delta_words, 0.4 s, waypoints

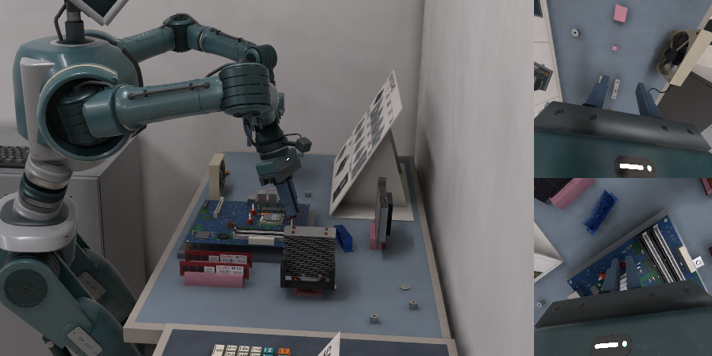R 56 636 1619, 30 94 -15, -44 0 -90, 11. L -12 584 1943, 0 100 1, -100 0 10, 48. Base. Camera 708, 0 33 94, 100 0 0

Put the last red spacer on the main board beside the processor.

R down 15 close 11 L right 0 B500500500
